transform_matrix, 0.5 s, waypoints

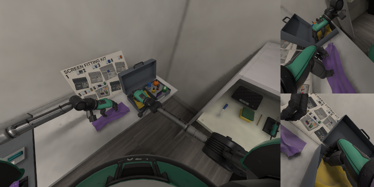R 540 23 27, 51 36 -78, 58 53 62, 5, tips 15 38 125, 21 57 125, 4 58 125, -13 58 122, -28 60 109. L 398 174 57, 0 -1 -100, -61 80 -1, 54, tips 15 -12 124, 21 -81 125, 4 -81 125, -13 -81 122, -28 -84 110. Base. Camera 92 -4 605, 64 -3 -77, -5 -100 0
right matrix: -0.637 0.577 0.512 0.540 0.769 0.527 0.362 0.023 -0.061 0.624 -0.779 0.027; gripper: 0.005; thumb: 0.015 0.038 0.125; index: 0.021 0.057 0.125; middle: 0.004 0.058 0.125; ring: -0.013 0.058 0.122; little: -0.028 0.060 0.109
left matrix: -0.796 -0.606 0.001 0.398 -0.606 0.796 -0.008 0.174 0.004 -0.007 -1.000 0.057; gripper: 0.054; thumb: 0.015 -0.012 0.124; index: 0.021 -0.081 0.125; middle: 0.004 -0.081 0.125; ring: -0.013 -0.081 0.122; little: -0.028 -0.084 0.110
base: 0.000 0.000 0.000

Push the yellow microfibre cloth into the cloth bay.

right matrix: -0.636 0.571 0.519 0.543 0.769 0.522 0.369 0.020 -0.060 0.634 -0.771 0.029; gripper: 0.011; thumb: 0.014 0.032 0.126; index: 0.021 0.058 0.125; middle: 0.004 0.057 0.125
left gripper: 0.053; ring: -0.013 -0.082 0.122
